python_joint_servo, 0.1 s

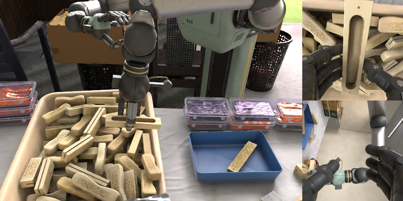R joints 67 50 -60 102 -24 53 61, 507 -18 309, -24 97 6, -21 -12 97, 42, tips 0 -31 145, 23 29 147, 0 29 146, -23 29 146. L joints 121 24 -123 69 -73 31 7, 679 219 171, 13 -8 -99, 60 80 1, 26, tips 0 22 144, 23 -21 147, 0 -21 146, -23 -21 147. Torso joints 562. Camera 1017 689 640, -54 -61 -57, -75 66 0
right.servo_j([1.173, 0.869, -1.055, 1.781, -0.427, 0.929, 1.071])
right.gripper.move(0.042)
right.move_thumb(0.000, -0.031, 0.145)
right.move_index(0.023, 0.029, 0.147)
right.move_middle(0.000, 0.029, 0.146)
right.move_ring(-0.023, 0.029, 0.146)
left.servo_j([2.106, 0.418, -2.143, 1.196, -1.267, 0.543, 0.123])
left.gripper.move(0.026)
left.move_thumb(0.000, 0.022, 0.144)
left.move_index(0.023, -0.021, 0.147)
left.move_middle(0.000, -0.021, 0.146)
left.move_ring(-0.023, -0.021, 0.147)
torso.move(0.562)

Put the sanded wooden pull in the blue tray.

right.servo_j([1.174, 0.869, -1.054, 1.781, -0.427, 0.929, 1.071])
right.move_index(0.023, 0.029, 0.146)
right.move_ring(-0.023, 0.028, 0.146)
left.servo_j([2.157, 0.551, -2.127, 1.385, -1.311, 0.483, 0.253])
left.gripper.move(0.011)
left.move_thumb(0.000, 0.009, 0.140)
left.move_index(0.023, -0.014, 0.144)
left.move_middle(0.000, -0.014, 0.144)
left.move_ring(-0.023, -0.013, 0.144)
